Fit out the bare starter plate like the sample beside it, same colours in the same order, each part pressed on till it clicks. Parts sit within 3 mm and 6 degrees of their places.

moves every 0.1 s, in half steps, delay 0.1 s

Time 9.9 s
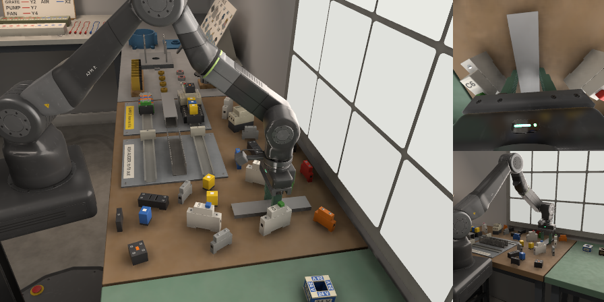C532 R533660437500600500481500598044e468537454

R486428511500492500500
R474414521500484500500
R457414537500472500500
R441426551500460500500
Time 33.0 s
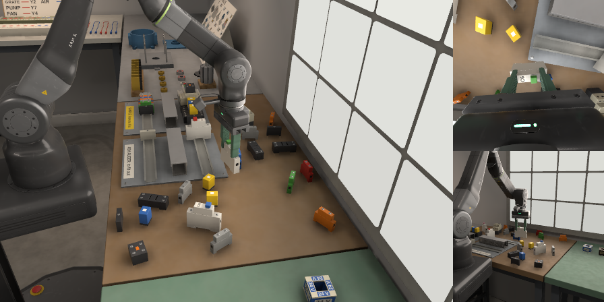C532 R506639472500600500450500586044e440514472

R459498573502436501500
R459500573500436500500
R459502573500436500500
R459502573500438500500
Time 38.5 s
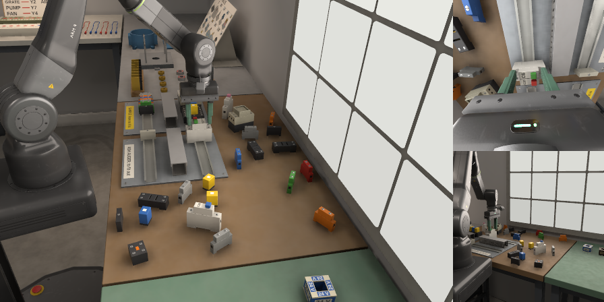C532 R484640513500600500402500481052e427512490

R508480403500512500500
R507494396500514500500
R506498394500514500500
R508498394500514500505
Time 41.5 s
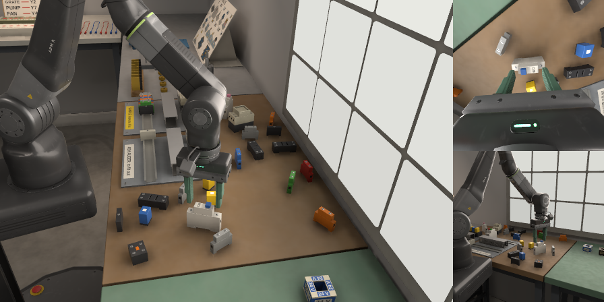C532 R492644420500600500403500523057e439512446

R497524501
R497512501500500500500
R497504501
hold
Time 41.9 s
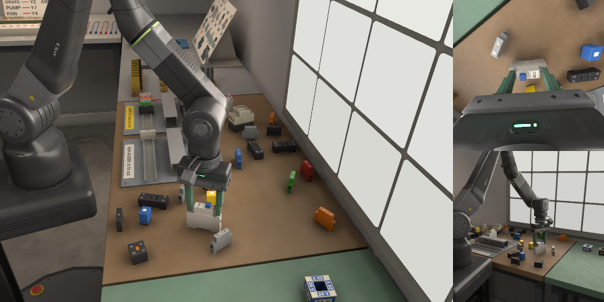C532 R492648420500600500403500523057e443515445

R497498501500500500460
R497498501500500500460
R497498501500500500460
hold
R499498502500500500460
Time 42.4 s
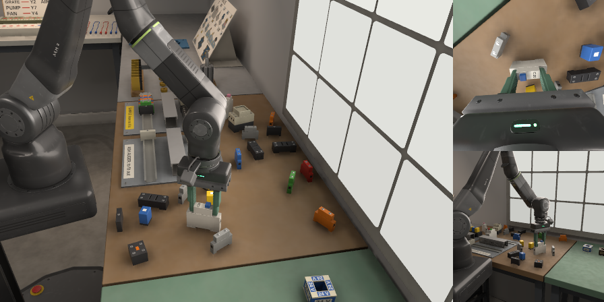C532 R492648420500600500403500523044e443515445

R499498502500500500490
R497498501500500500490
R497498501500500500490
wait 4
R498480504
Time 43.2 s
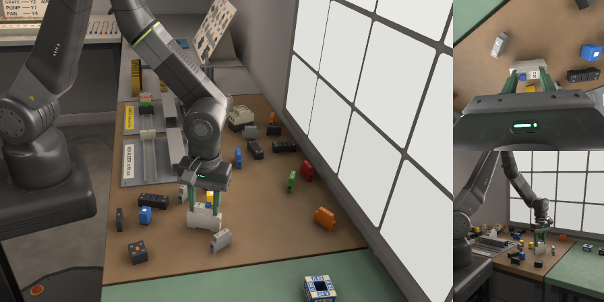C532 R492648420499600500403499523044e443515445

R498458508500506500500
R495442529500526500500
R492436552500544500500
R493446568498556499500
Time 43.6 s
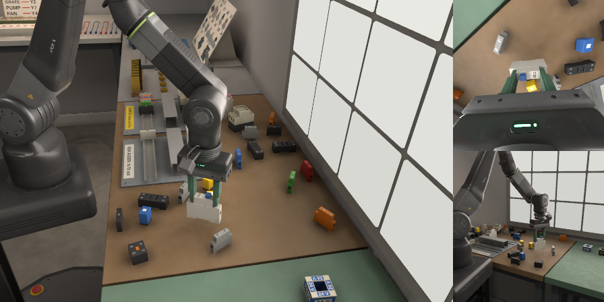C532 R492641423499600500405499532044e437511448

R493460572500564500500
R492472574502566501500
R492480574500566500500
R492486574500564500500
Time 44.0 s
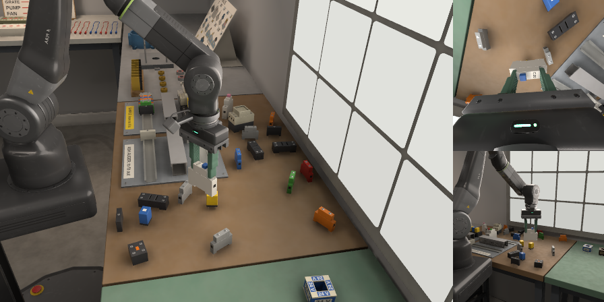C532 R490631438499600500430500571044e428506455

R492486574501564498500
R492490574501566498500
R492492574502566501500
R493494572502566501500
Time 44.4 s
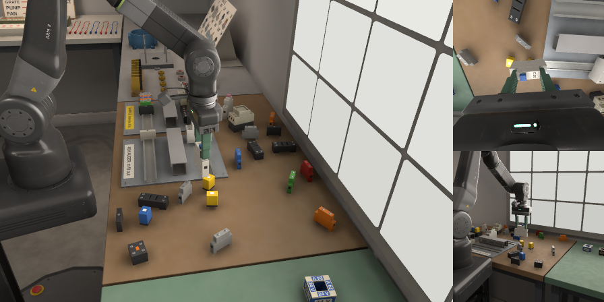C532 R489629455500600499473501596044e424505462

R493496572500566500500
R493500572501566498500
R493500572501566498500
R491502572502566501500
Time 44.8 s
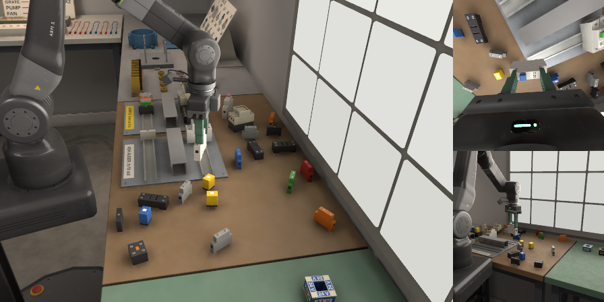C532 R488628473500600500529500596044e422504470

R492504574502566501500
R492506574500566500500
R493508572500564500500
R493512572503564499500
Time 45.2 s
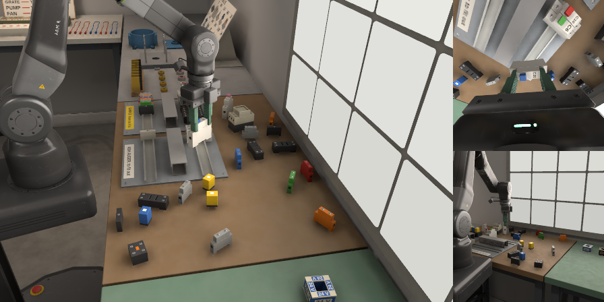C532 R486630488500600499567501574044e422505475

R494518571503566499500
R493528568500562500500
R495538560500554500500
R497544534501532498500
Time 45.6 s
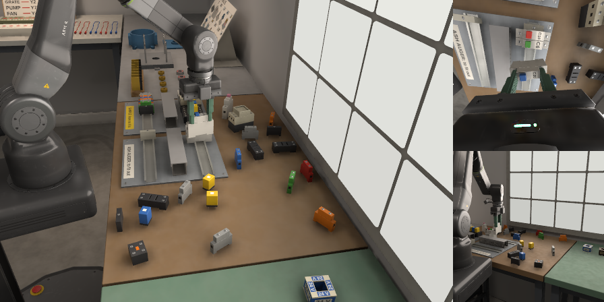C532 R485634504500600500594500534044e425509483

R496540509
R496522498502502501500
hold
hold
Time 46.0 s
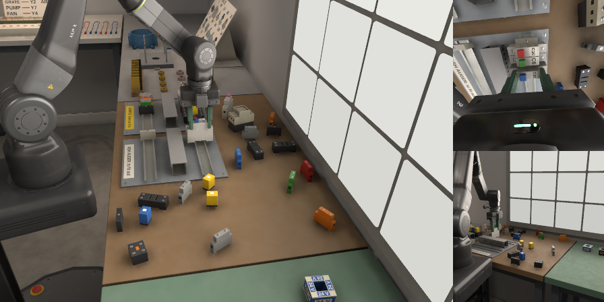C532 R485643508500600500598500519044e429512489

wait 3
R499498497
hold
R497498496
hold
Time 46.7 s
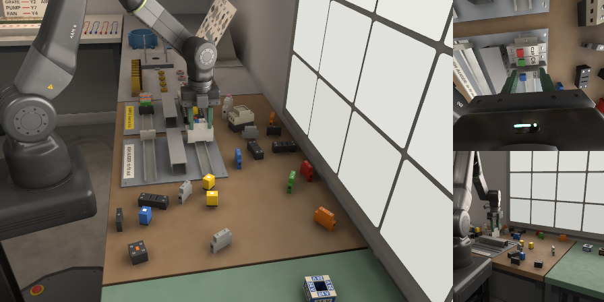C532 R485642508500600500598500519044e429512489

hold
R498506504
R496512507
R496512507
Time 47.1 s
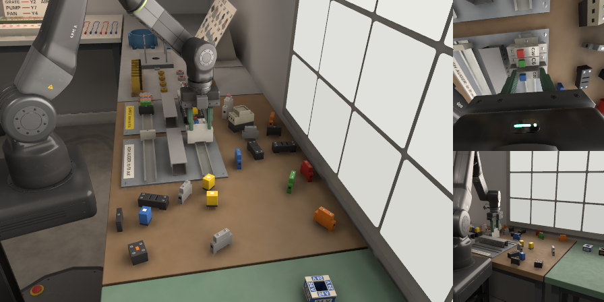C532 R484644509500600500598500519044e430513489

R497512501
R498514499
R499516497
R499520497
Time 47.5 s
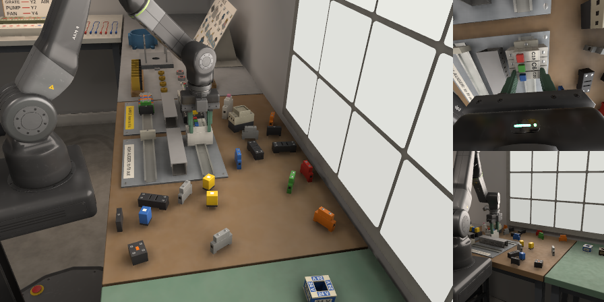C532 R484646510500600500598500519044e431514491

R497526496500500500500
hold
hold
R497516496
R497506496
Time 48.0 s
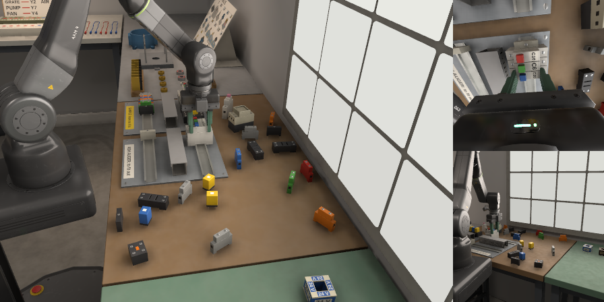C532 R484646510500600500598500519044e432514491

R497500496
R497494496
R497492496
hold
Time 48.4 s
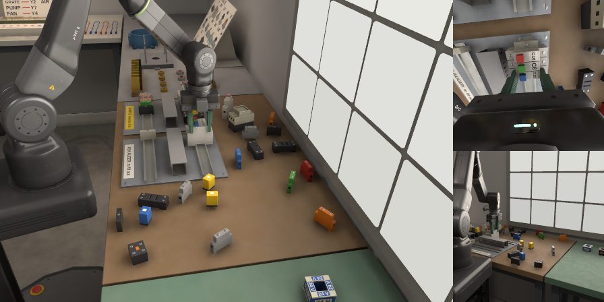C532 R484646510500600500598500519044e431514491

hold
R497494496500500500510
R497494496500500500508
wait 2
R499494497
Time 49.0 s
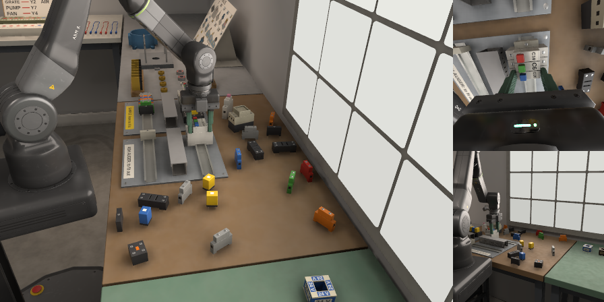C532 R484646509500600500598500519054e431514491

hold
R500488500
R498470499
R507450508500498500500
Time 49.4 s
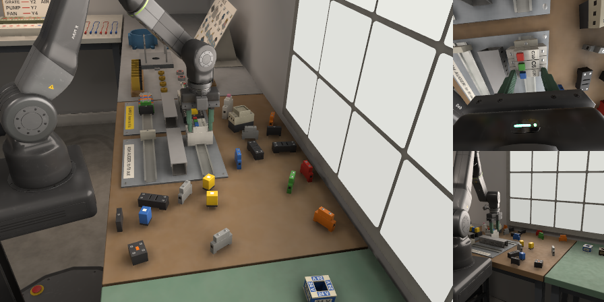C532 R484644509500600500598500519052e430513490

R525438526500494500500
R547448545500488500500
R565474563500484500500
R575498573500482500503
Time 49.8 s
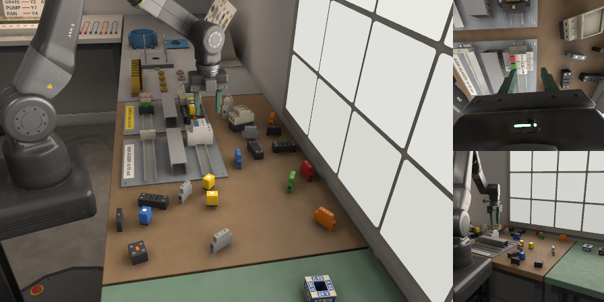C532 R492632517500600500597500526052e427511489

R576512576500482500500
R574518575501482498500
R572522571501484498500
R560520559501486498503
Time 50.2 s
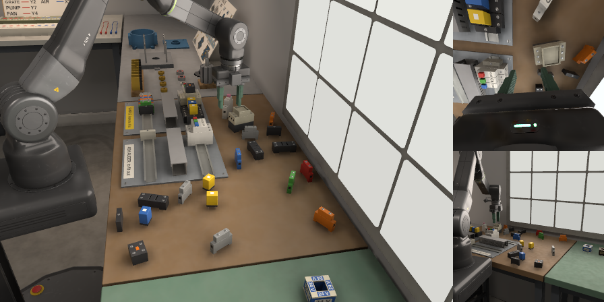C532 R509635534500600500592500539055e439522499

R544516542501490498500
R524508523501494498500
R509502509
hold
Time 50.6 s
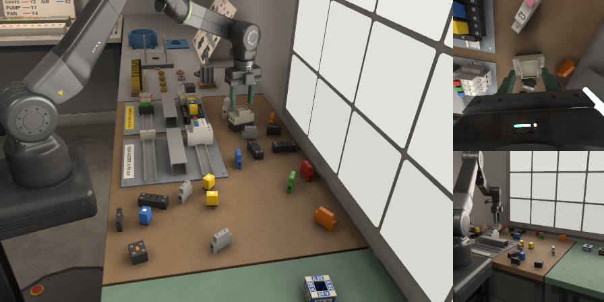C532 R518639542500600500589500545055e446532506

R499498497502500501500
hold
R499500497500500500500
hold
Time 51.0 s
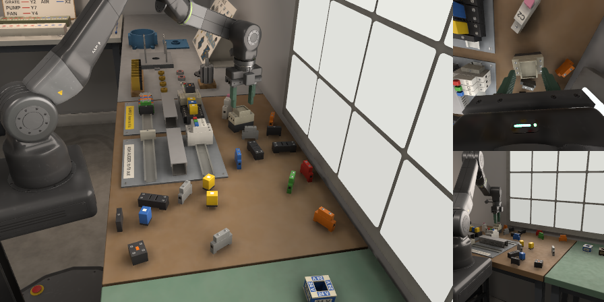C532 R518639542500600500589500545055e446532506

R498502499
R498518499
R498532499
R498532499
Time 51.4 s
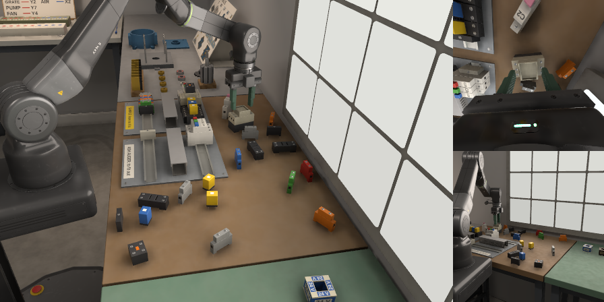C532 R518642542500600500589500545055e447533507

R499520497
R497508496
hold
R498498499
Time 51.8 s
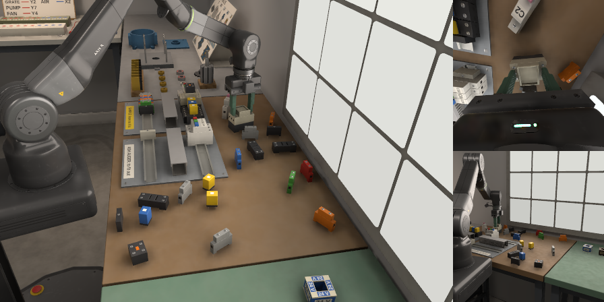C532 R518646542500600500589500545055e448535508

R500500500500500500460
R498500499500500500460
R499498497500500500460
hold
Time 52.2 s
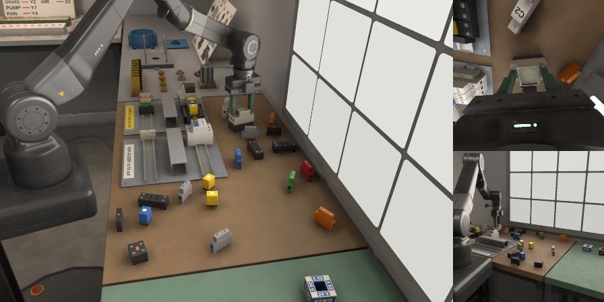C532 R518646542500600500589500545055e448536508

R498498499500500500460
R498498499500500500490
R498498499500500500490
R498498499500500500490
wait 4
R497482496
